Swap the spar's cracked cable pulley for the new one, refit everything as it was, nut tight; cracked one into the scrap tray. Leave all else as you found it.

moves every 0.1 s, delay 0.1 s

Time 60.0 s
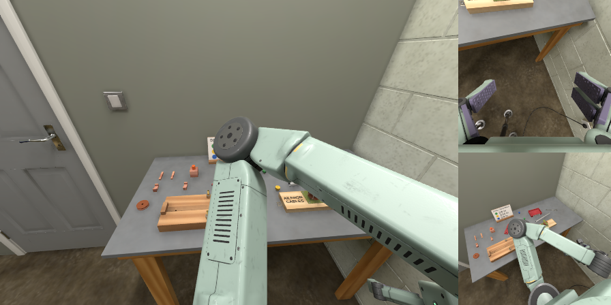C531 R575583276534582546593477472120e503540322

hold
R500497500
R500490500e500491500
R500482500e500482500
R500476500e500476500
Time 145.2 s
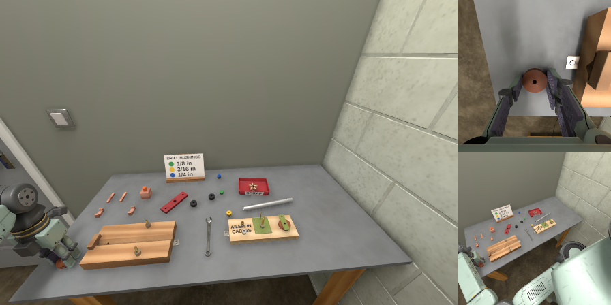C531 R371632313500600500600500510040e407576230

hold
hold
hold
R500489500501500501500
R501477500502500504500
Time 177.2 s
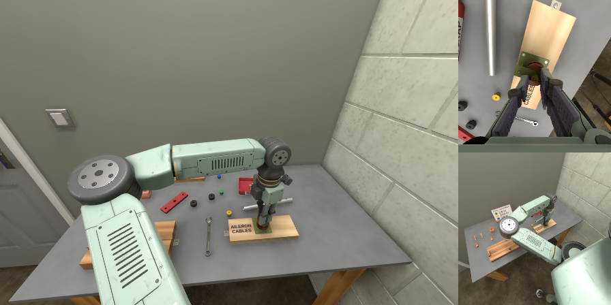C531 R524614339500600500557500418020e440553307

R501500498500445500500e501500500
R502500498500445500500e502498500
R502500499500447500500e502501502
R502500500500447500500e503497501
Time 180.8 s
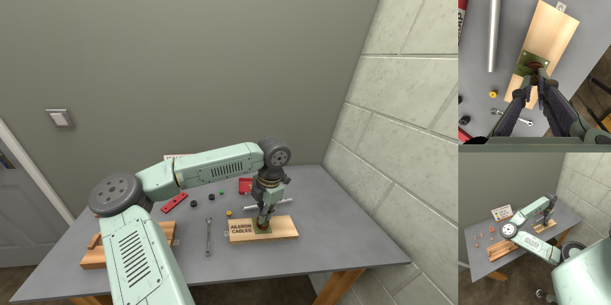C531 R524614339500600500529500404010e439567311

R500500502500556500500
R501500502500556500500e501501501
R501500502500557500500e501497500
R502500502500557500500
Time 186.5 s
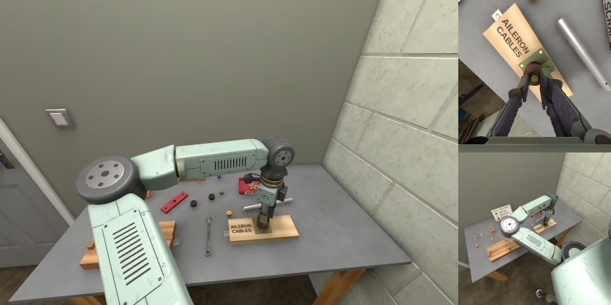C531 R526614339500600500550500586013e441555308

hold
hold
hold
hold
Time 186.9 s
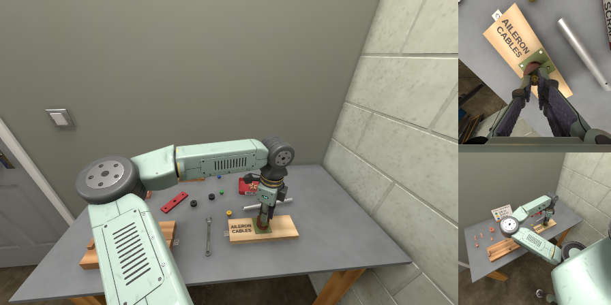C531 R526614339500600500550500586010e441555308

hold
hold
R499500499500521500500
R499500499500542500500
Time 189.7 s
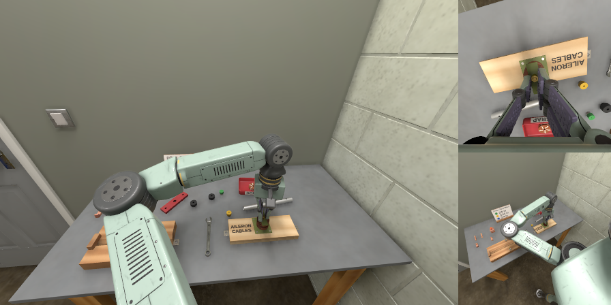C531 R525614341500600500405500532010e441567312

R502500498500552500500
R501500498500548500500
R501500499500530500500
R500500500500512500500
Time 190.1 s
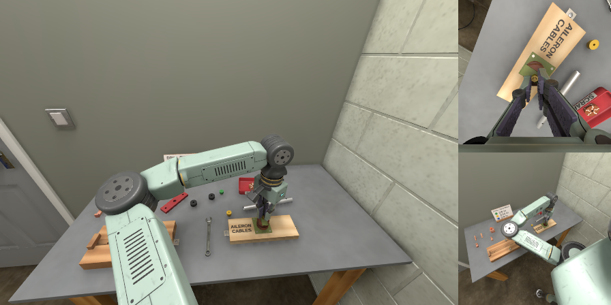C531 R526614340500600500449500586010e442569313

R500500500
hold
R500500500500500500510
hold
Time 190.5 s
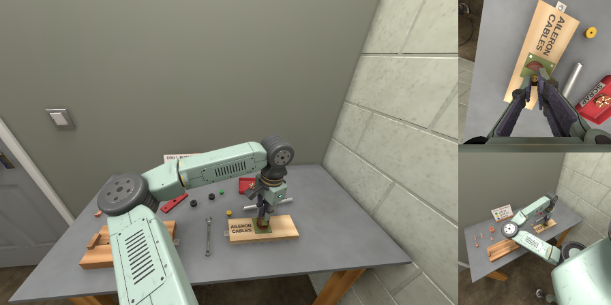C531 R526614340500600500452500588010e441569313

hold
hold
R500500500500496500500
R500500501500478500500
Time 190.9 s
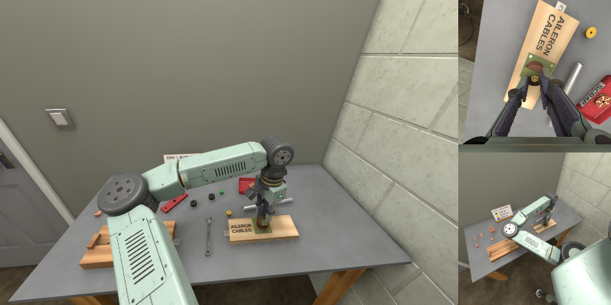C531 R526614340500600500452500588020e441569313

R499500501500458500500
R498500501500448500500
R498500501500445500500
R498500501500446500500
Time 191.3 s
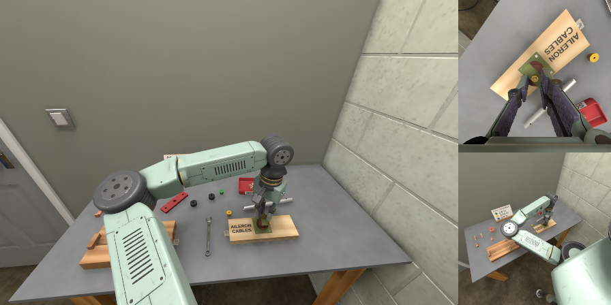C531 R526614341500600500411500546020e441564311

R498500501500446500500
R497500500500445500500e498480492
R498500499500445499500
R498499499500445499500
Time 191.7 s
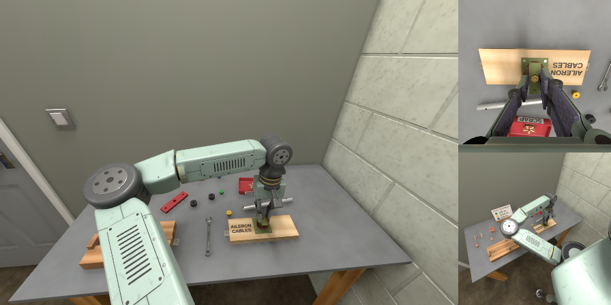C531 R525614341500600500405500470020e440557308

R498500499500447500500
R498500499500447500500e499495497
R499500498500445500500e499500499
R499500498500445500500e499503500
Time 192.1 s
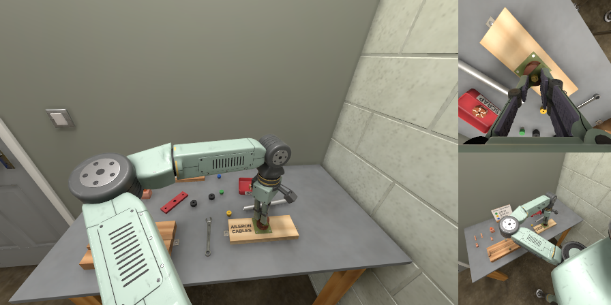C531 R524614340500600500454500411020e440553307

R500500498500447500500e499500499
R500500498500446500500e500498499
R500500498500446500500e499501500
R501500498500446500500e500498499
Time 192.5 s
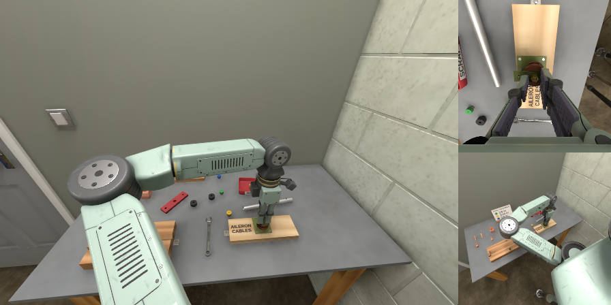C531 R524614340500600500530500405020e440553306

R502500498500446500500e500503502
R502500498500445500500e501500501
R502500498500445500500e500501501
R501500499500446500500e501501501
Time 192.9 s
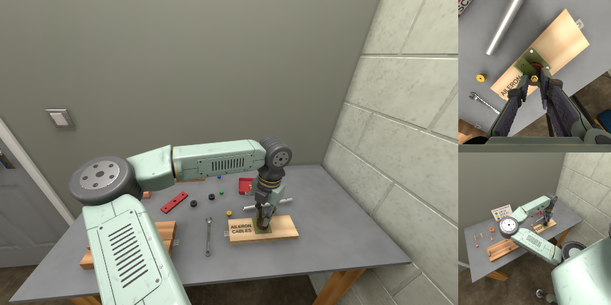C531 R525614339500600500589500454020e440553307

R502500500500447500500e502499501
R502500500500447500500e502502502
R502500500500445500500
R502500501500446500500e502503503
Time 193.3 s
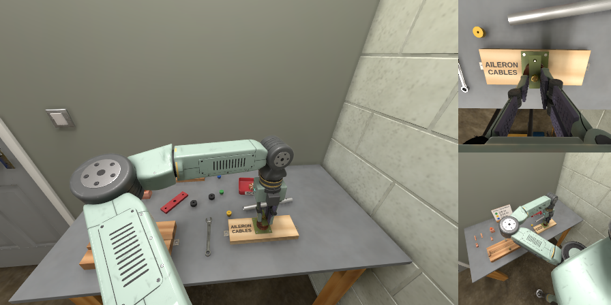C531 R525614339500600500596500530020e441552307

R502500501500448500500e502503503
R502500501500459500500
R501500501500474500500
R500500501500487500500
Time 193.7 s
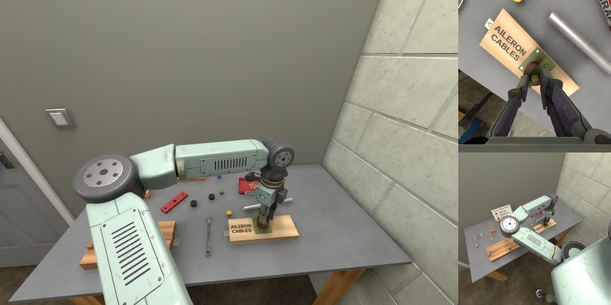C531 R526614339500600500558500581020e442552307

hold
R500500500
R500500500500500500480
hold
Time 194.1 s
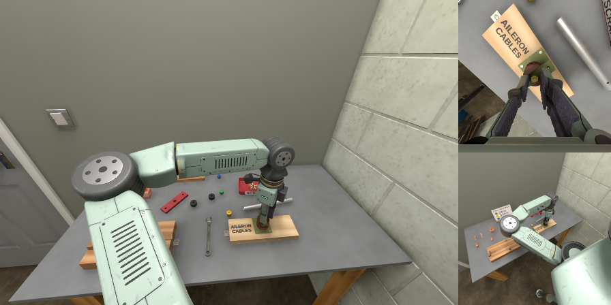C531 R526614339500600500552500585020e442551307

R500500500
hold
hold
hold
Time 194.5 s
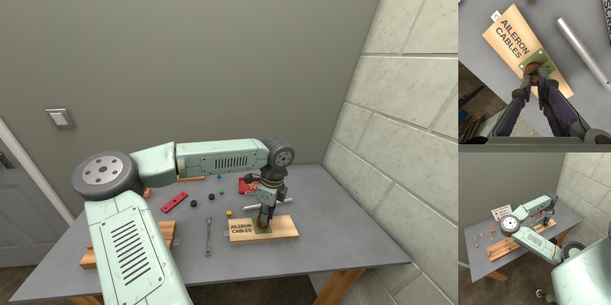C531 R526614339500600500552500585010e442551307

hold
hold
hold
hold
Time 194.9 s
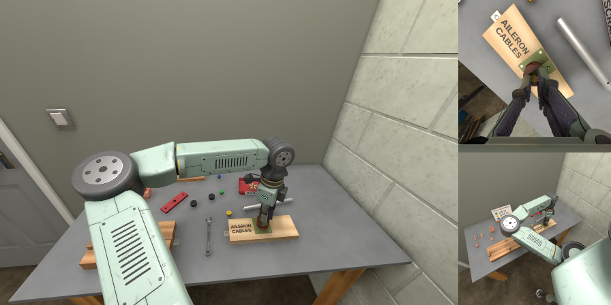C531 R526614339500600500552500585010e442551307

R499500499500522500500
R499500498500544500500
R498500498500556500500
R498499499500555500500e497522506
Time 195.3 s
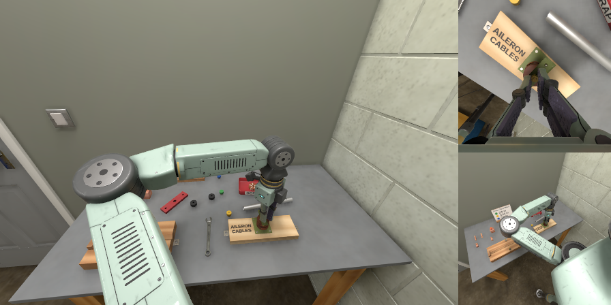C531 R526614339500600500582500558010e440556308

R498499499499555500500
R498500500500555500500
R498500500500555500500
R498500501500555500500
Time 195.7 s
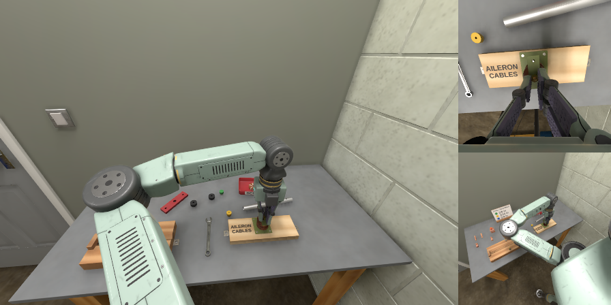C531 R525615339500600500598500482010e440564310

R498500501500557500500
R498500501500556500500e499500499
R499500502500555500500
R499500502500555500500e500504501
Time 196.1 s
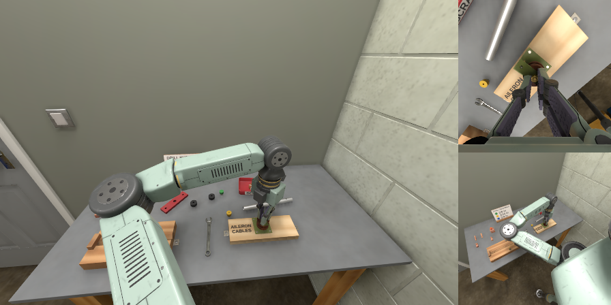C531 R524615339500600500555500417010e439567311

R499500502500556500500e500497499
R500500502500556500500
R500500502500555500500e502503502
R501500502500555500500e501496500
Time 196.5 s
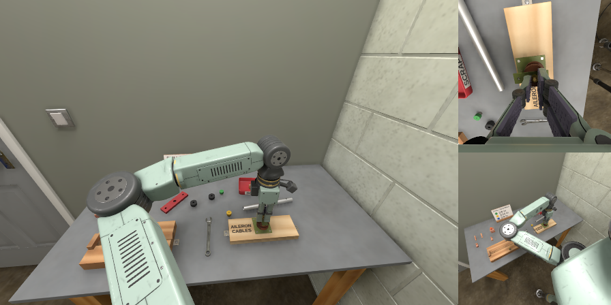C531 R524614340500600500478500403010e439568311

R501500502500555500500
R501500502500555500500
R502500501500556500500e502498501
R502500501500556500500e502493500
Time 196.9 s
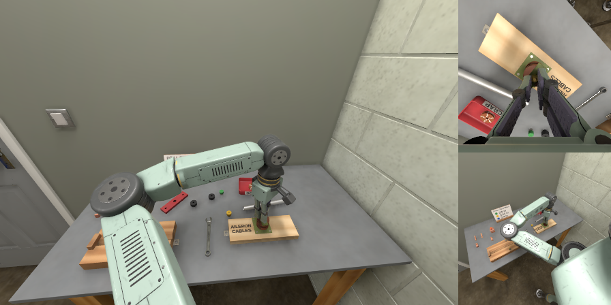C531 R524615341500600500415500448010e440568312

R502500500500556500500
R502499500500557500500e502502502
R502500499500556500500e501496500
R502500499500555500500
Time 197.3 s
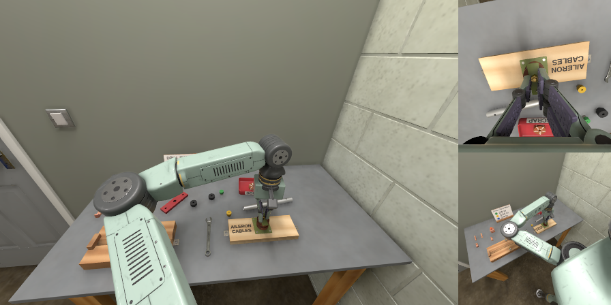C531 R525614341500600500403500525010e441567312

R502500499500556500500
R502500498500552500500
R501500499500533500500
R500499499500513500500
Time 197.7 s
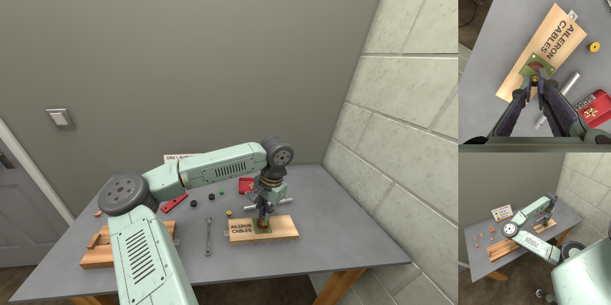C531 R526615340500600500446500584010e442571314

R500499500
hold
hold
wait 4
R500498500500500500510
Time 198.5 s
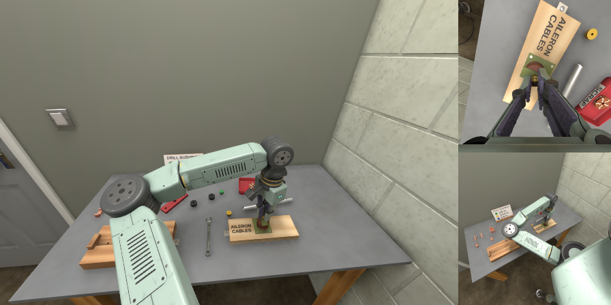C531 R526615340500600500451500587010e442571314

hold
hold
hold
R500501500500489500500
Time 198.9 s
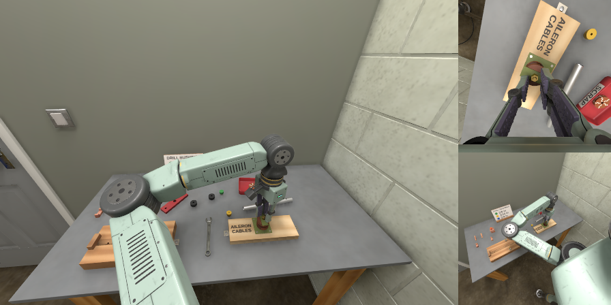C531 R526614340500600500451500587020e442571314

R499501501500469500500
R498500501500454500500
R498500501500450500500
R498500501500450500500
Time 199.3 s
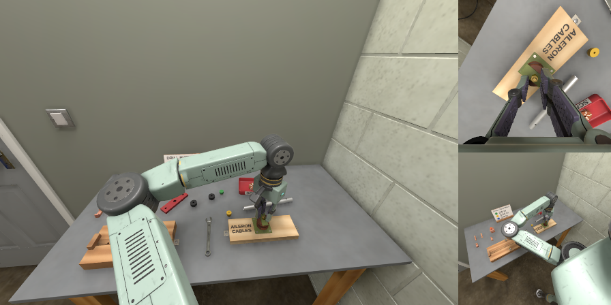C531 R526614341500600500416500555020e441567312

R499500501500450500500
R498499500500449500500
R498500500501450500500
R498500500500449500500
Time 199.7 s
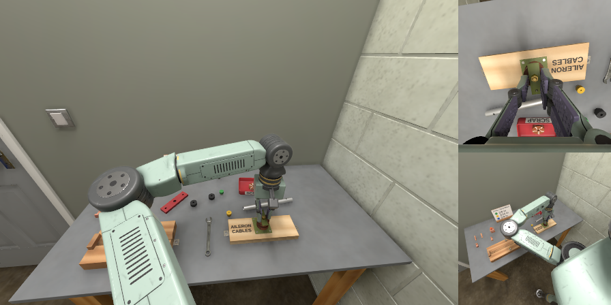C531 R525614341500600500401500486020e440561310

R498500499500449499500
R498499499500449500500
R498500498500449500500
R499500498500449500500e499492496
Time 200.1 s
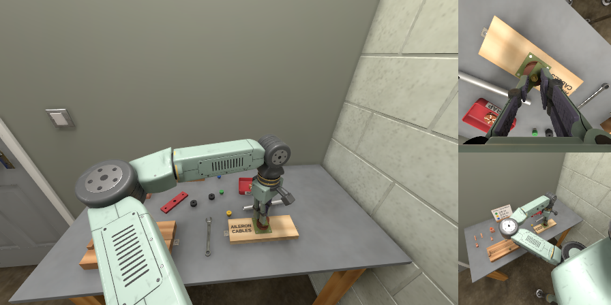C531 R524614341500600500437500422020e440554307

R499500498500450500500e499497498
R500500498500449500500
R500500498500449500500e500501500
R500500498500449500500
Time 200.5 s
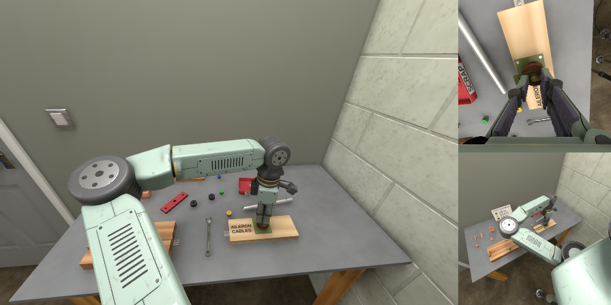C531 R524614340500600500504500400020e440553306

R501500498500448500500e499506502
R501499498500448500500e500503501
R502500498500450500500
R501500499500449500500e501500501
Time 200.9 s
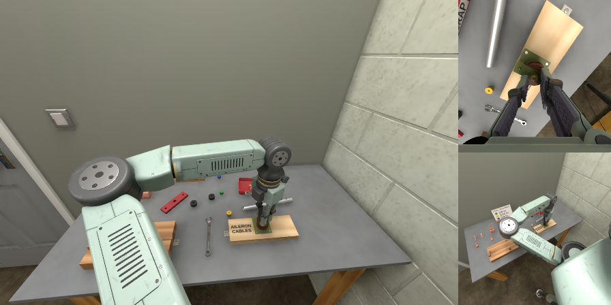C531 R524614339500600500570500429020e440552306

R502500499500448500500e500501501
R502501499500456500500e501500501
R501500500500468500500e501504502
R501499500500482500500e500509504
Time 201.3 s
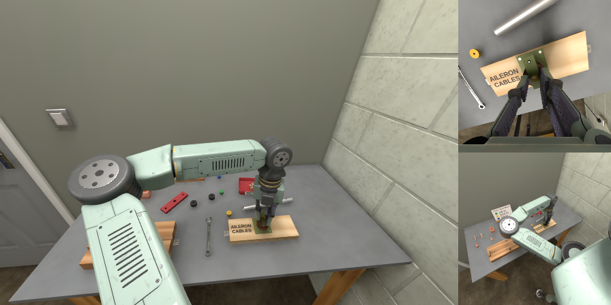C531 R525614339500600500599500488020e440553307

R500500500500492500500
hold
hold
R500500500500500500480
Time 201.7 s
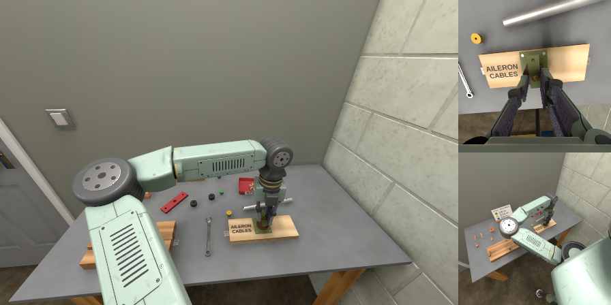C531 R525614339500600500600500499020e440555308

hold
hold
hold
hold
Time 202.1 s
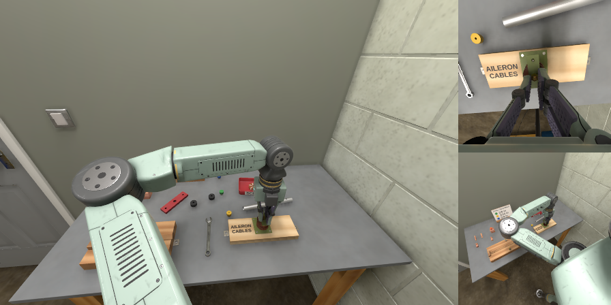C531 R525614338500600500600500499010e440555307

hold
hold
hold
hold
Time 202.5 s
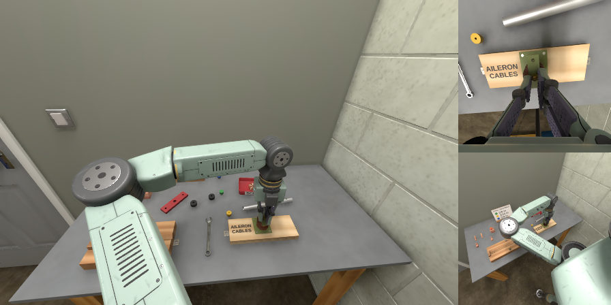C531 R525614338500600500600500499010e440555307

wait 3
R499501500
hold
hold
R499501501500520500500
R498501501500541500500
R498501501500551500500
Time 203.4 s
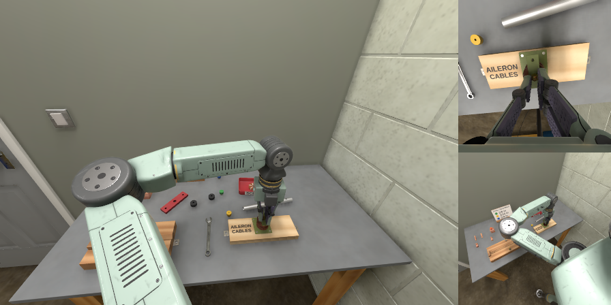C531 R525614339500600500598500481010e439558308

R498501501500551500500
R498501502500551500500
R498501502500552500500
R499501502500550500500e500518505
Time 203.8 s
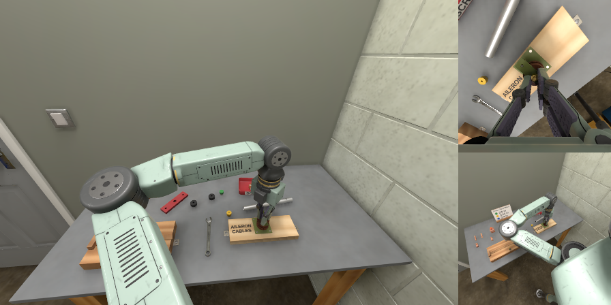C531 R524614339500600500560500420010e439564310

R500501502500550500500
R500501502500552500500e500499500
R500501502500551500500
R501501502500551500500
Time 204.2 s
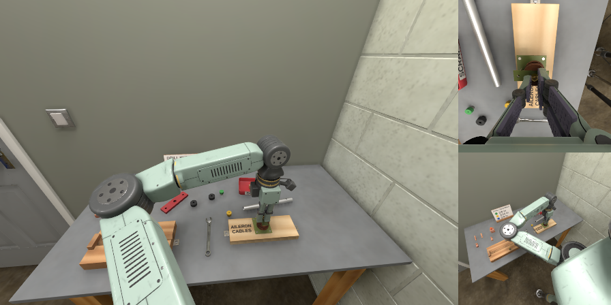C531 R524614340500600500491500400010e439567311

R501501502500550500500e500502501
R502501501500552500500e501496500
R502501501500551500500
R502501500500551500500e501504502
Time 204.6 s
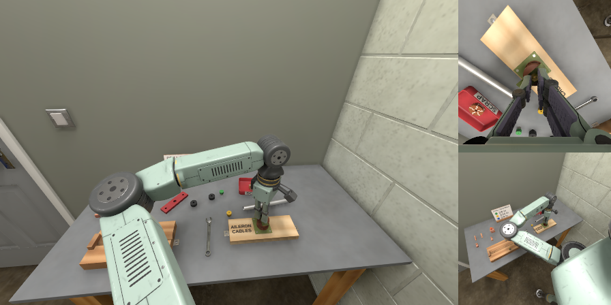C531 R524614341500600500427500431010e440567312

R502501500500548500500e500494499
R501501499500530500500
hold
R500501499
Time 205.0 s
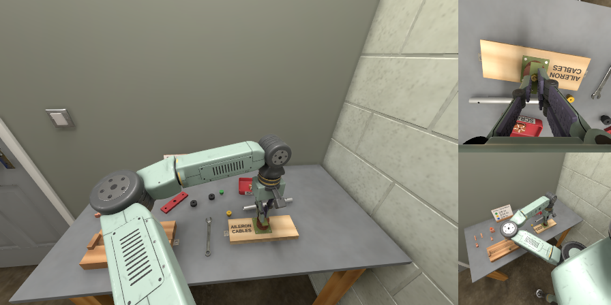C531 R525614341500600500402500479010e440566311

hold
R500501499499502500500
R500501499499512500500
R501501499500521500500
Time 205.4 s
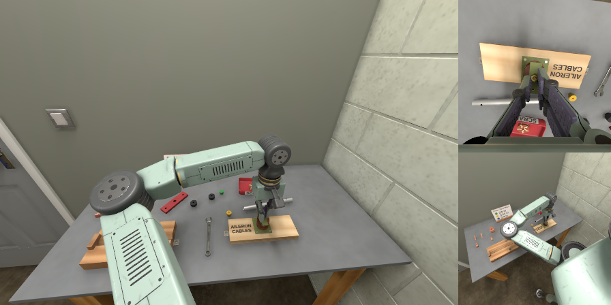C531 R525614341500600500401500486010e440567312

R501501499500516500500
R500501499
hold
hold
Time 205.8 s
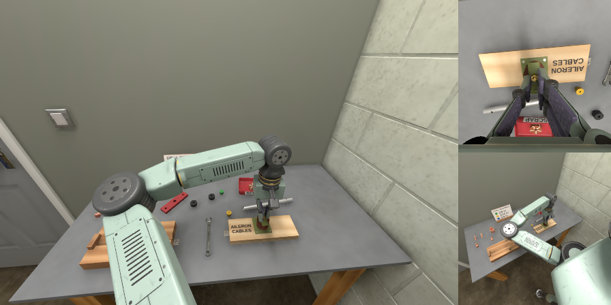C531 R525614341500600500400500500010e440568312

R500501499500501501515
hold
hold
hold
hold
